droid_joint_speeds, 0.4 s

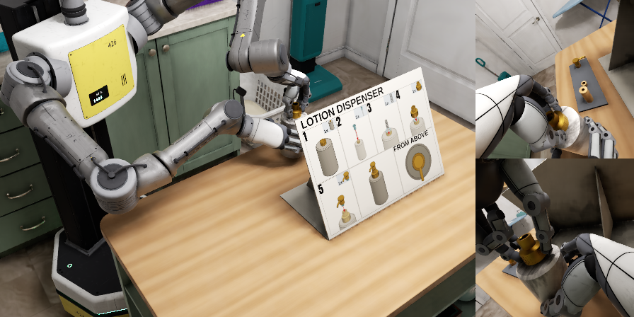R joints 67 27 -58 97 -152 52 -61, 651 178 70, 14 84 -53, 99 -16 0, 68, tips 12 9 134, 25 93 135, 7 94 136, -10 91 132. L joints 115 44 -107 101 101 -98 154, 653 183 144, 0 0 -100, -10 -100 0, 30, tips 15 -27 134, 26 -73 135, 7 -74 135, -11 -44 70. Torso joints 626. Base. Camera 1150 -859 906, -43 65 -63, 84 54 -2

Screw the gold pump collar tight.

[0.00, 0.00, 0.00, 0.00, -0.01, 0.00, 0.00, 0.49, 0.000, 0.000, 0.000, 0.000, 0.000, 0.000, 0.000, 0.000, 0.000, 0.000, 0.000, 0.000, 0.01, 0.23, -0.04, 0.42, -0.53, 0.33, -0.57, 0.87, 0.003, -0.026, -0.011, -0.001, 0.014, -0.002, 0.000, 0.013, -0.005, 0.000, 0.000, -0.009, 0.003, 0.000, 0.000, 0.000]
